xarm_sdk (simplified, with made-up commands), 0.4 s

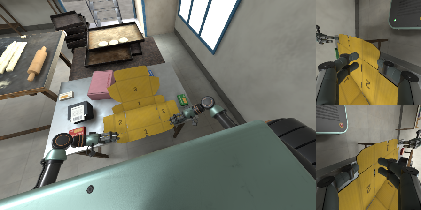R 329 -187 35, 0 79 -61, 0 61 79, 39, tips 0 -28 145, 12 27 146, -12 28 147. L 328 187 34, 0 -79 -61, 0 61 -79, 38, tips 0 27 145, 12 -28 147, -12 -28 146. Base. Camera 116 -19 676, 49 -14 -86, -28 -96 0
right.set_servo_cartesian([329.2, -187.0, 35.0, 127.6, 0.0, -179.7])
right.set_gripper_position(263)
right.move_thumb(0.0, -28.4, 145.1)
right.move_index(11.5, 27.5, 146.2)
right.move_middle(-11.5, 28.2, 146.6)
left.set_servo_cartesian([328.1, 186.6, 34.3, -127.9, -0.1, 179.9])
left.set_gripper_position(259)
left.move_thumb(0.0, 27.4, 145.3)
left.move_index(11.5, -28.0, 146.7)
left.move_middle(-11.5, -28.1, 146.5)
base.move(0.0, 0.0, 0.0)

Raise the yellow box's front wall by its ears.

right.set_servo_cartesian([328.1, -175.3, 37.7, 127.7, 0.0, -179.7])
right.set_gripper_position(270)
right.move_thumb(0.0, -28.9, 145.3)
right.move_index(11.5, 27.6, 146.2)
right.move_middle(-11.5, 28.1, 145.9)
left.set_servo_cartesian([327.2, 175.3, 36.5, -128.0, -0.1, 179.9])
left.set_gripper_position(276)
left.move_thumb(0.0, 30.2, 145.3)
left.move_index(11.5, -27.3, 146.6)
left.move_middle(-11.5, -27.6, 146.4)
base.move(-0.1, 0.0, 0.0)
